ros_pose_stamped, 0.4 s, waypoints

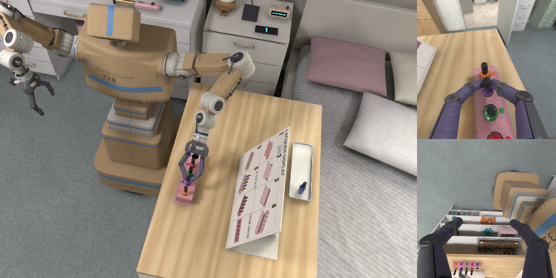R 371 -225 161, -2 26 -97, -100 -1 2, 89, tips 0 -53 146, 0 52 147. L 538 409 77, 79 -10 -60, -12 -99 0, 9, tips 0 14 145, 0 -12 146. Base. Camera 1257 553 1404, -57 -6 -82, -19 98 5
right_pose: {position: {x: 0.3715, y: -0.2249, z: 0.1611}, orientation: {x: -0.704, y: 0.698, z: 0.098, w: 0.085}}
right_gripper: {position: 0.0886}
right_thumb: {thumb_x: 0.0000, thumb_y: -0.0529, thumb_z: 0.1460}
right_index: {index_x: 0.0000, index_y: 0.0523, index_z: 0.1471}
left_pose: {position: {x: 0.5385, y: 0.4091, z: 0.0773}, orientation: {x: 0.893, y: -0.052, z: 0.445, w: 0.027}}
left_gripper: {position: 0.0095}
left_thumb: {thumb_x: 0.0000, thumb_y: 0.0143, thumb_z: 0.1454}
left_index: {index_x: 0.0000, index_y: -0.0118, index_z: 0.1462}
base: {forward: 0.0000, left: 0.0000, turn_left: 0.000}

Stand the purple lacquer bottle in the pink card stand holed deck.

right_pose: {position: {x: 0.3711, y: -0.2252, z: 0.1612}, orientation: {x: -0.704, y: 0.698, z: 0.098, w: 0.086}}
right_gripper: {position: 0.0885}
right_thumb: {thumb_x: 0.0000, thumb_y: -0.0528, thumb_z: 0.1461}
right_index: {index_x: 0.0000, index_y: 0.0526, index_z: 0.1471}
left_pose: {position: {x: 0.5385, y: 0.4091, z: 0.0693}, orientation: {x: 0.892, y: -0.060, z: 0.447, w: 0.028}}
left_gripper: {position: 0.0000}
left_thumb: {thumb_x: 0.0000, thumb_y: 0.0054, thumb_z: 0.1419}
left_index: {index_x: 0.0000, index_y: 0.0002, index_z: 0.1411}
base: {forward: -0.0001, left: 0.0002, turn_left: 0.000}
